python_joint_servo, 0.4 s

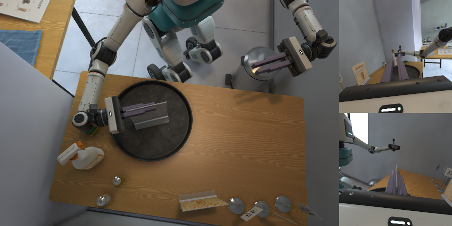R joints -6 51 42 68 133 -109 100, 357 -469 200, 41 91 -3, 91 -41 1, 3. L joints 62 10 -46 63 -47 73 106, 495 -117 303, -31 -95 4, -95 31 -1, 14. Torso joints 246. Camera 583 -559 978, -21 16 -97, 61 79 0
right.servo_j([-0.105, 0.888, 0.732, 1.194, 2.317, -1.910, 1.743])
right.gripper.move(0.003)
left.servo_j([1.076, 0.180, -0.795, 1.105, -0.819, 1.280, 1.858])
left.gripper.move(0.014)
torso.move(0.246)

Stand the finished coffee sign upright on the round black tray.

right.servo_j([-0.103, 0.883, 0.730, 1.190, 2.318, -1.912, 1.737])
right.gripper.move(0.036)
